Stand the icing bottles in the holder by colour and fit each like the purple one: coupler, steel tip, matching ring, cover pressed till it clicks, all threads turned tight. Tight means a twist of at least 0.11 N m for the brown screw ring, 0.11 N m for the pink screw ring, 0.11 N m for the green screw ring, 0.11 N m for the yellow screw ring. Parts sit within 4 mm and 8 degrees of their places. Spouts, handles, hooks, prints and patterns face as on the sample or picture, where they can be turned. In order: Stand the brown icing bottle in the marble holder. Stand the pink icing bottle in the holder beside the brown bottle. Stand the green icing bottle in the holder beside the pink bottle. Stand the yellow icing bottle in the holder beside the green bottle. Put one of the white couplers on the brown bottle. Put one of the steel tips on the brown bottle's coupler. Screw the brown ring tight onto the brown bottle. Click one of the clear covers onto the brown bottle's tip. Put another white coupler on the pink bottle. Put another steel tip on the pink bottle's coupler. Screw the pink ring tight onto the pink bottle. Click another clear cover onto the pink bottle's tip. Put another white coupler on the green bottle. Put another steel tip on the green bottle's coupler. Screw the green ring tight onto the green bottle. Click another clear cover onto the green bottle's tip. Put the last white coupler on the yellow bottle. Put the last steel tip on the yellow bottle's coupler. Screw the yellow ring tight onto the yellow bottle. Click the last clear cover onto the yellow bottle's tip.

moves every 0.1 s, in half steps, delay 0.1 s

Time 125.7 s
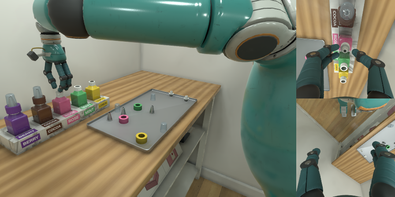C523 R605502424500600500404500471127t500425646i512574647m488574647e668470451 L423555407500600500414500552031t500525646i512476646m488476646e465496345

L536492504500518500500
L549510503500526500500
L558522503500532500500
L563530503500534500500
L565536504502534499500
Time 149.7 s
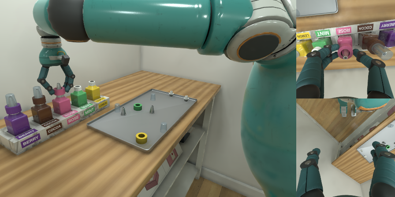C523 R605502424500600500404500471127t500425646i512574647m488574647e668470451 L422560406500600500423500436030t500524645i512477647m488477647e465499345

L500500500500610500500t500485495i500513496m500513496
L500500500500610500500t500483494i500514496m500514496
L500500500498610501500t500481493i500516495m500516495
L501500502498612501500
L501500502500612500500t500479492i500517495m500517495
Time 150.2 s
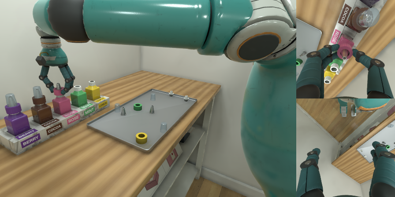C523 R605502424500600500404500471127t500425646i512574647m488574647e668470451 L422560407500600500405500532028t500523645i512478646m488478646e465499345

L500500500500612500500
L500500500500610500500
L500500500498610501500i500517494
L501500502498612501500
L501500502500612500500
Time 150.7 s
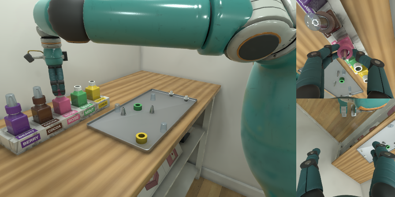C523 R605502424500600500404500471127t500425646i512574647m488574647e668470451 L422560407500600500479500598027t500522645i512478647m488478647e465500345

L500500500500612500500
L499500498500610500500
L500500500500610500500
L500500500500610500500
L502500499498610501500
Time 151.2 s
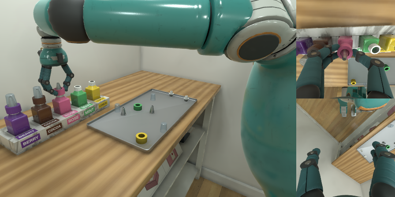C523 R605502424500600500404500471127t500425646i512574647m488574647e668470451 L423560407500600500574500568027t500522645i512478646m488478647e465500345

L501500497498612501500
L499500498500612500500
L499500498500610500500
L499500498500610500500
L499500498500612500500
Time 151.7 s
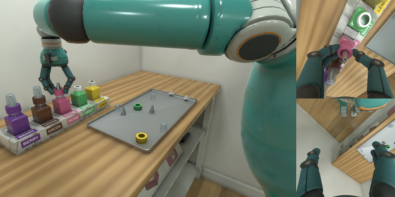C523 R605502424500600500404500471127t500425646i512574647m488574647e668470451 L423560406500600500596500471027t500522645i512478646m488478647e465500345

L500500500500602500500
L500500500500566500500
hold
hold
hold
